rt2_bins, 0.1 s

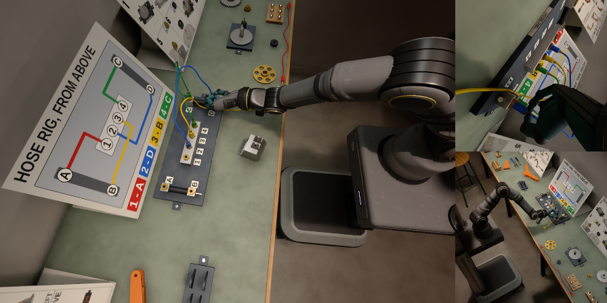R 626 -165 891, 62 -71 -35, 75 66 1, 0, tips 15 30 90, 18 44 91, 5 38 53. Base. Camera 538 267 1476, 2 -38 -92, -100 -9 1

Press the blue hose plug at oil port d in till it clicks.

0 128 128 129 128 128 128 255 127 124 129 128 132 129 128 128 130 128 128 128
